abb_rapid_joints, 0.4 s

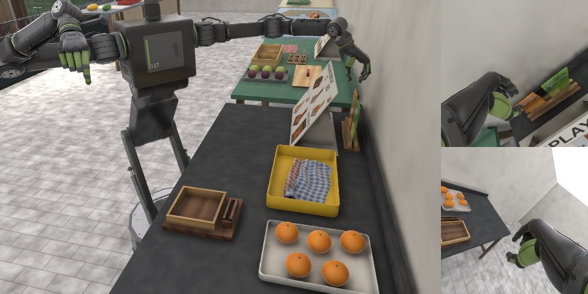R joints 112 90 -71 134 -106 85 -128, 389 -360 413, 32 -5 -95, 93 -17 32, 15, tips 15 26 124, 15 68 125, 7 43 75, -10 40 66, -22 39 59. L joints 93 73 -86 60 71 -63 27, 525 652 245, -1 1 -100, -80 -60 0, 26, tips 15 -27 124, 21 -67 125, 4 -68 126, -12 -68 122, -28 -70 109. Torso joints 447. Base. Camera 1339 -525 711, -73 46 -51, 54 84 -2
T_ROB_R: MoveAbsJ [111.9,89.9,-71.4,134.0,-106.3,85.4,-128.1], vmax, fine, tool0;
T_ROB_R: g_MoveTo 14.9;
T_ROB_R: Set_thumb [15.0,25.9,124.3];
T_ROB_R: Set_index [15.4,68.4,125.4];
T_ROB_R: Set_middle [6.6,43.2,74.5];
T_ROB_R: Set_ring [-9.6,40.0,66.2];
T_ROB_R: Set_little [-21.6,38.9,59.4];
T_ROB_L: MoveAbsJ [92.6,72.7,-86.0,60.1,71.0,-62.9,26.9], vmax, fine, tool0;
T_ROB_L: g_MoveTo 25.7;
T_ROB_L: Set_thumb [14.9,-26.6,124.5];
T_ROB_L: Set_index [20.9,-66.9,125.2];
T_ROB_L: Set_middle [4.1,-67.7,125.8];
T_ROB_L: Set_ring [-12.2,-68.1,121.7];
T_ROB_L: Set_little [-27.6,-70.2,109.3];
Set_torso [446.9];
Set_base [0.0,0.0,0.0];

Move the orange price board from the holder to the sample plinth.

T_ROB_R: Set_thumb [15.0,25.8,124.3];
T_ROB_R: Set_index [15.0,67.7,125.5];
T_ROB_R: Set_middle [6.5,43.3,74.7];
T_ROB_R: Set_ring [-9.7,40.1,66.3];
T_ROB_R: Set_little [-21.4,38.8,59.4];
T_ROB_L: MoveAbsJ [86.4,70.2,-86.1,54.3,73.9,-55.8,24.3], vmax, fine, tool0;
T_ROB_L: g_MoveTo 25.4;
T_ROB_L: Set_thumb [15.0,-26.6,124.5];
T_ROB_L: Set_middle [3.9,-67.1,126.0];
T_ROB_L: Set_little [-27.5,-70.3,109.2];
Set_base [0.0,0.2,0.0];
